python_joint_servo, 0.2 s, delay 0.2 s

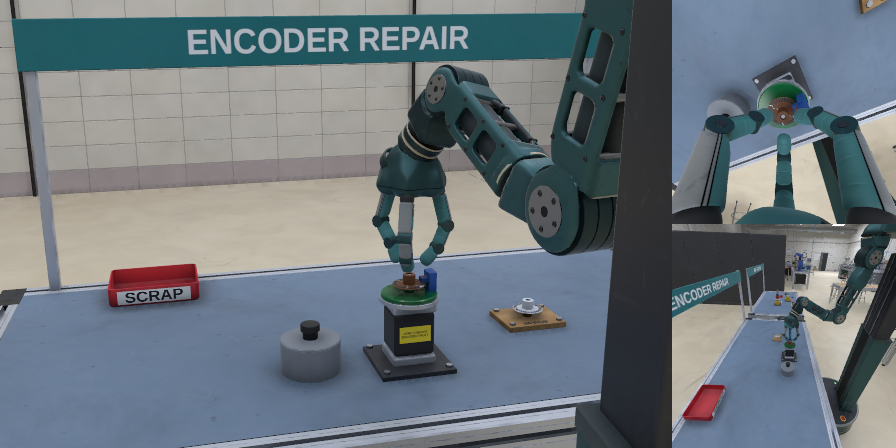R joints -17 9 110 16 -81 159, 451 147 162, 0 1 -100, -75 -66 0, 30, tips 0 -24 152, 20 12 153, -20 12 153. Torso joints 845. Base. Camera -553 331 476, 96 -8 -25, -8 -100 -1
arm.servo_j([-0.301, 0.152, 1.922, 0.272, -1.421, 2.773])
arm.gripper.move(0.030)
arm.move_thumb(0.000, -0.024, 0.152)
arm.move_index(0.020, 0.012, 0.153)
arm.move_middle(-0.020, 0.012, 0.153)
torso.move(0.845)
base.move(0.000, 0.000, 0.000)

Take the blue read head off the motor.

arm.servo_j([-0.237, 0.130, 1.901, 0.284, -1.393, 2.750])
arm.gripper.move(0.031)
arm.move_thumb(0.000, -0.024, 0.153)
arm.move_middle(-0.020, 0.012, 0.152)
